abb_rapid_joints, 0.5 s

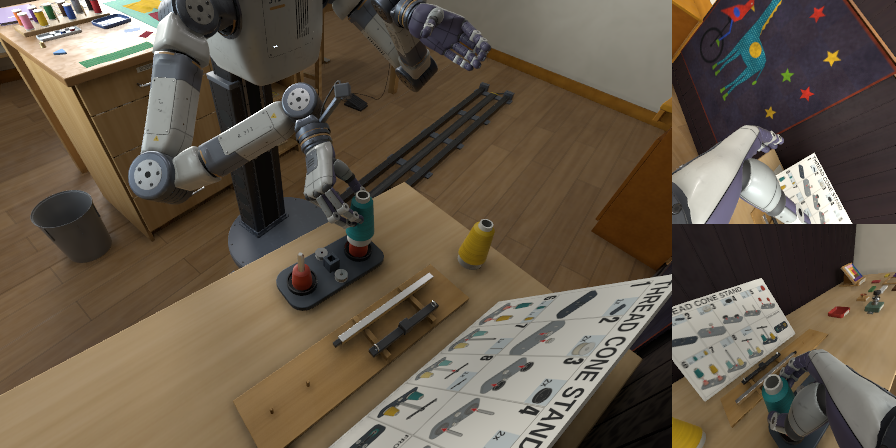R joints 27 42 -35 128 -2 -98 127, 562 -262 132, 72 23 -65, 31 -95 0, 37, tips 15 18 124, 24 70 125, 6 71 125, -10 42 56, -22 42 51. L joints 46 20 -40 134 2 -85 140, 544 23 348, 62 -78 -2, -76 -61 22, 96, tips 15 12 123, 21 -106 124, 4 -106 125, -13 -107 122, -28 -104 102. Torso joints 661. Base. Camera 837 -660 601, -44 53 -73, 76 65 2
T_ROB_R: MoveAbsJ [27.3,42.1,-34.8,128.4,-2.2,-97.9,127.2], vmax, fine, tool0;
T_ROB_R: g_MoveTo 37.4;
T_ROB_R: Set_thumb [14.7,18.3,124.3];
T_ROB_R: Set_index [24.0,70.0,125.5];
T_ROB_R: Set_middle [6.4,71.4,125.4];
T_ROB_R: Set_ring [-10.1,42.1,56.0];
T_ROB_R: Set_little [-22.0,42.2,50.9];
T_ROB_L: MoveAbsJ [46.3,19.8,-40.1,134.1,2.0,-85.4,139.7], vmax, fine, tool0;
T_ROB_L: g_MoveTo 96.0;
T_ROB_L: Set_thumb [15.0,12.0,123.1];
T_ROB_L: Set_index [21.1,-105.6,124.2];
T_ROB_L: Set_middle [4.0,-106.2,125.3];
T_ROB_L: Set_ring [-12.6,-106.9,121.5];
T_ROB_L: Set_little [-28.2,-104.4,102.2];
Set_torso [660.8];
Set_base [0.0,0.0,0.0];

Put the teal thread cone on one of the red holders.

T_ROB_R: MoveAbsJ [23.5,41.7,-36.1,125.8,-5.5,-93.8,129.0], vmax, fine, tool0;
T_ROB_R: g_MoveTo 22.8;
T_ROB_R: Set_thumb [16.7,40.2,119.4];
T_ROB_R: Set_index [22.7,58.3,122.6];
T_ROB_R: Set_middle [6.0,60.6,122.3];
T_ROB_R: Set_ring [-10.5,41.6,56.6];
T_ROB_R: Set_little [-21.6,42.2,50.7];
